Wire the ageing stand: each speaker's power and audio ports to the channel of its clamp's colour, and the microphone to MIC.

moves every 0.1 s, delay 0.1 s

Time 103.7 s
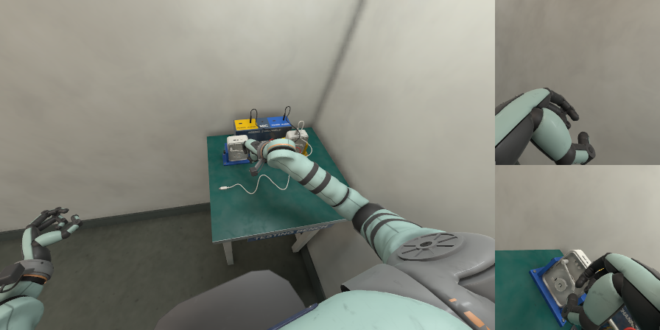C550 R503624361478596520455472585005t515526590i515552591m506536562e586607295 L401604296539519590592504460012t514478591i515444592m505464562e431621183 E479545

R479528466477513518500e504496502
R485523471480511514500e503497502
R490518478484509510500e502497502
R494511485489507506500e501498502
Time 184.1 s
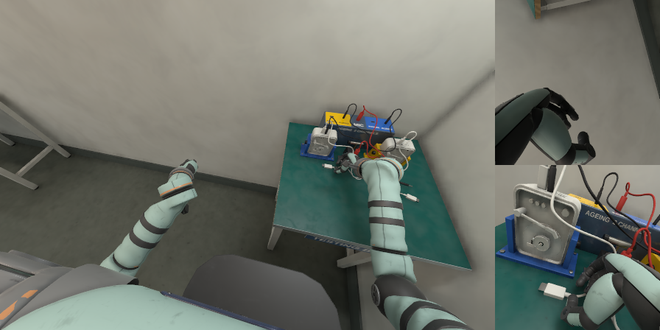C554 R582642349461590522548499588005t515527589i515552590m506536561e578618247 L440625337427551545441487420012t514478590i514443592m505464562e414620247 E514549

R501508498t501507498i501494498m500500497e503500499
Rt499493503i498507504m500500502e502500500
R502504498499500501500t499495504i499500505m500501505
Rt499498504
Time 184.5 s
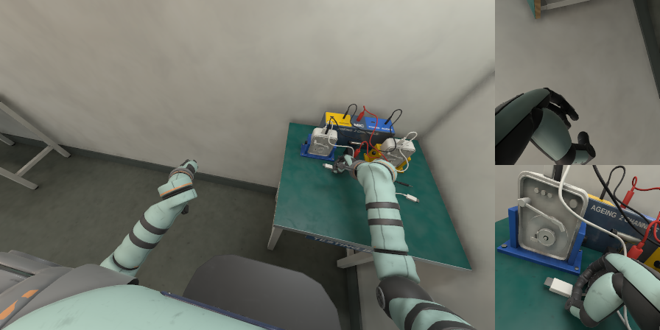C554 R581645349462590522547499588000t516535586i516546588m506535558e581617246 L440625337427551545441487420012t514478590i514443592m505464562e414620247 E514549

hold
Rt499499504i501495499
Rt499499504i500500499
hold
Rt499499504i500500499
Rt499499504
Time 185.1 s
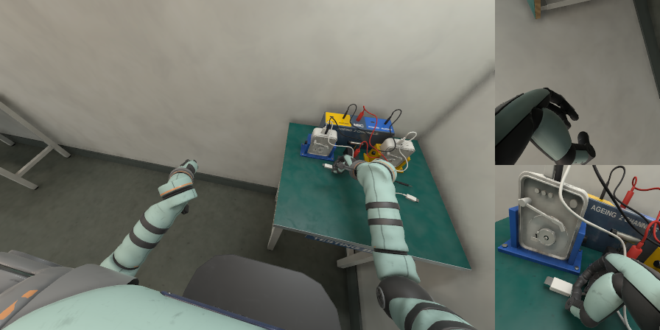C554 R581645349462590522547499588000t516536587i515547592m506536562e581617247 L440625338427551545441487420012t514478590i514443592m505464562e414620247 E514549

hold
Rt499500503
Rt499496502i500497498
Rt499500501i501493496m500500498
Rt500504498i502489493m500500497
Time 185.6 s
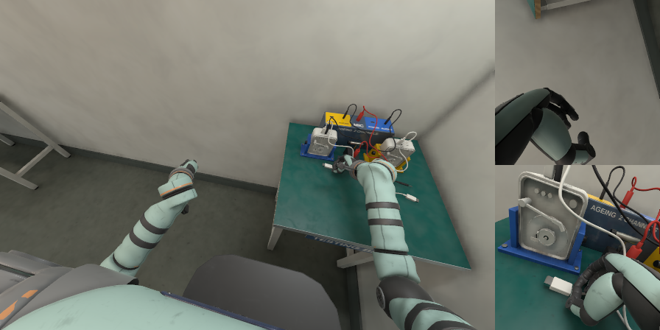C554 R581645349462590522548499588000t516536587i515547592m506536562e581618247 L440625338427551545441487420012t514478590i514443592m505464562e414620247 E514549

Rt500506498i502488493
Rt500506498i502489493m500500497
Ri500489493m500500497
hold
